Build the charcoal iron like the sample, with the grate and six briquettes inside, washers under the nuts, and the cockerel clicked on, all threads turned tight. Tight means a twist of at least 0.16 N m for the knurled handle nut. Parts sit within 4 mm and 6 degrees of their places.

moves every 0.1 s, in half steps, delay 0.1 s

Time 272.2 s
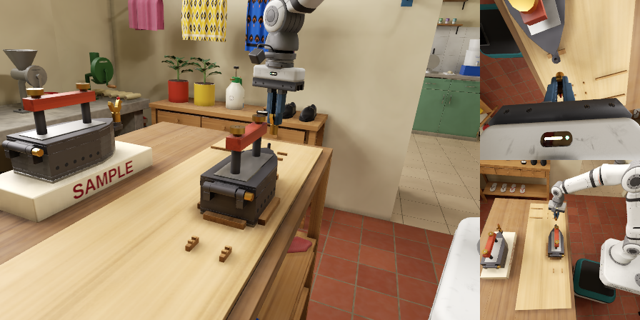C520 R526546441500600500416500555009e576440379

R489490472500476500500
R492504478500482500500
R494520485500488500500
R497524493500494500500
R500520498
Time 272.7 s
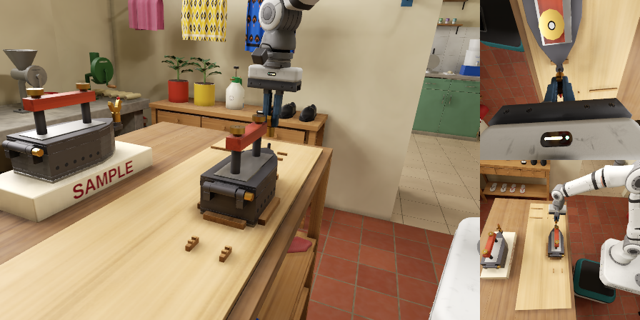C520 R524547435501600501408500539009e576438375

R500510500
R500502500500500500500
hold
hold
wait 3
R502506500
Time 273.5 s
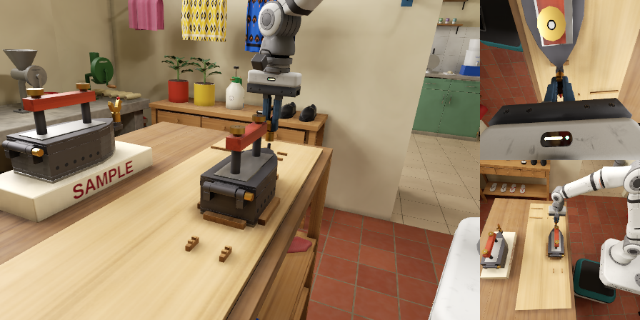C520 R524549435501600500408500539009e575439376

R502510498
R502514498
R500512500
hold
hold
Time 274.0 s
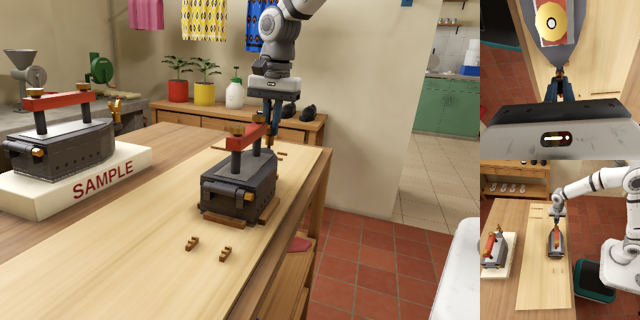C520 R524552435500600500408500539009e574439377

hold
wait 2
R500506498
R500514498500502500500
R500518500
R500518500
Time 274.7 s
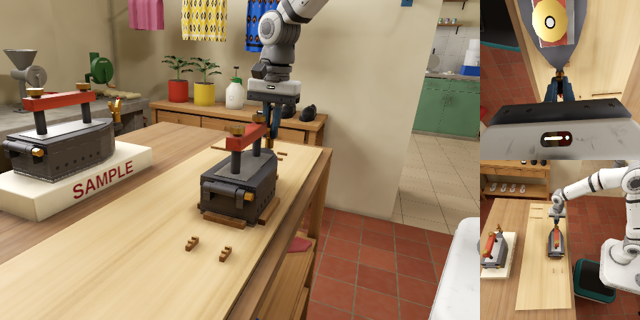C520 R524554434500600501408500539009e574440377

R500514500
R500514500
R500520500
R500522500
R502522500
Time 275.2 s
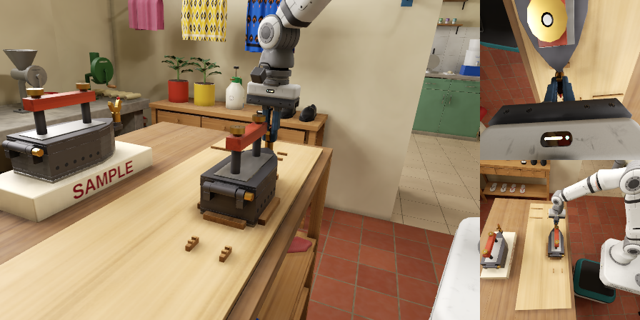C520 R524555435500600500408500539009e573440378

hold
hold
R502514500
R502506500
R502500500
R502496500
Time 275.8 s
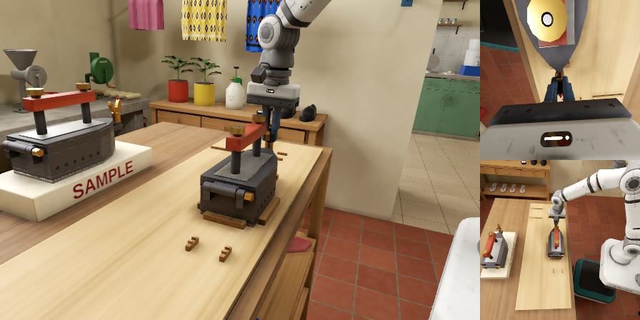C520 R524555435500600500408500539009e573441378

R502494500
hold
hold
R502494500500500500519
hold
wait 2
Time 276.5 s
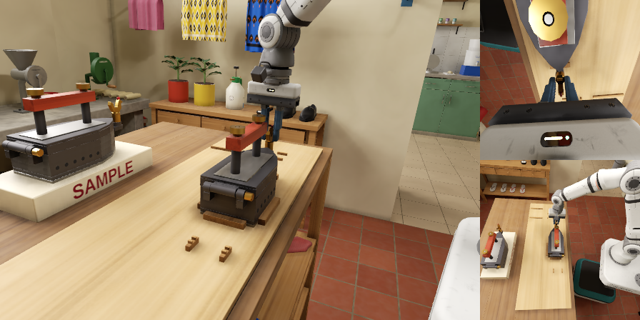C520 R524555435500600500408500539022e573440378

R498500500
hold
R500494498
R500484500
R500464500500500500532
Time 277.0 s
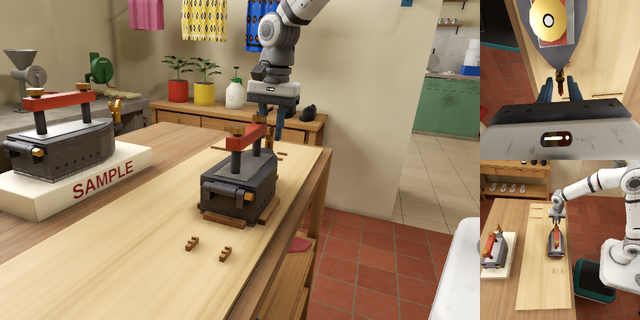C520 R524554435500600500408500539028e574440378

R500444500
R504430503
R506428511
R513436529
R519444546
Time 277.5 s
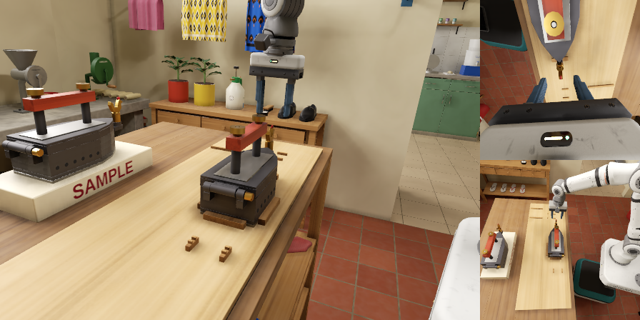C520 R525538436500600500408500539058e578436373

R522454550
R520466546
R514476535
R508484522
R506492511
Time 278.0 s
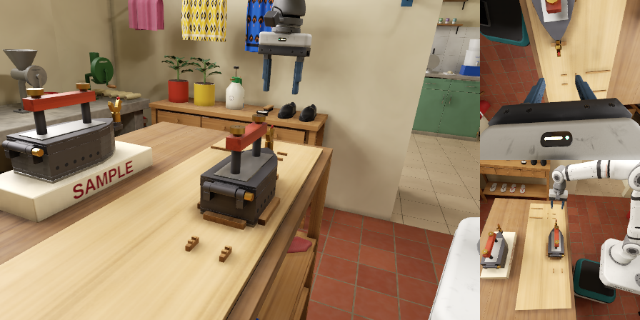C520 R529528447500600500408500539060e581437376

hold
hold
hold
hold
hold
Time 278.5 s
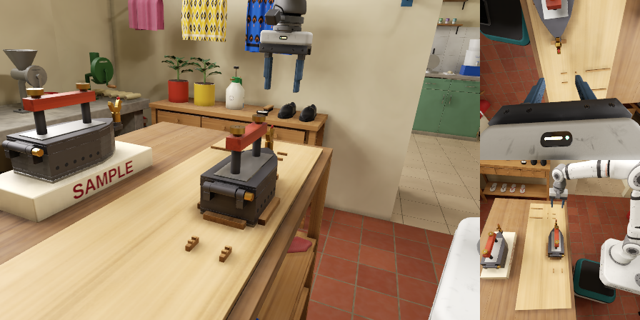C520 R530528448500600500408500539060e581437377

hold
hold
hold
hold
hold
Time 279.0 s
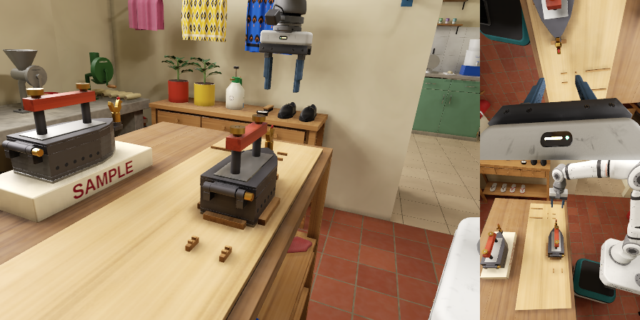C520 R530528448500600500408500539060e581437377

done
